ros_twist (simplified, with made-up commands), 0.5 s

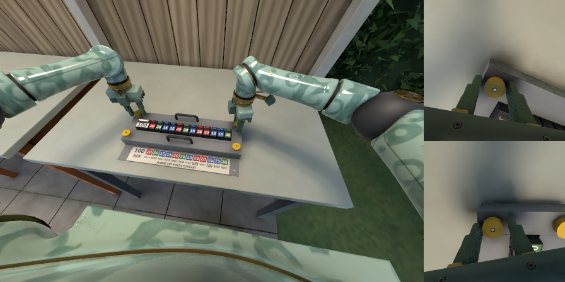R 517 -34 60, 1 0 -100, -97 -25 -1, 39. L 517 387 61, -1 0 -100, 21 -98 -1, 39. Base. Head 9 56. Camera 140 11 491, 55 9 -83, 15 -99 0

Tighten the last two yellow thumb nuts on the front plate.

right_twist: {linear: {x: 0.000, y: 0.000, z: 0.001}, angular: {x: -0.01, y: 0.01, z: 2.09}}
right_gripper: {position: 0.039}
left_twist: {linear: {x: 0.001, y: -0.001, z: -0.001}, angular: {x: 0.03, y: -0.01, z: 2.09}}
left_gripper: {position: 0.039}
cmd_vel: {linear: {x: 0.000, y: 0.000}, angular: {z: 0.000}}
head: {pan: 0.00, tilt: 0.00}
